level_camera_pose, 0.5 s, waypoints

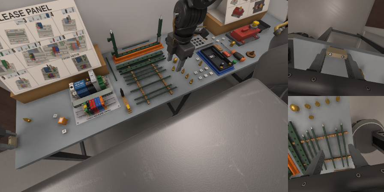R 133 412 391, 0 100 0, 45 0 -89, 59. L -573 566 89, 0 100 0, -43 0 90, 47. Base. Camera 1387, 0 88 48, 100 0 0
R533603348500600500545500411059 L357642272500600500457500590047 B500500500

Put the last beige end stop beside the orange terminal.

R533603348498600499545499411059 L365627276500600500458500591034
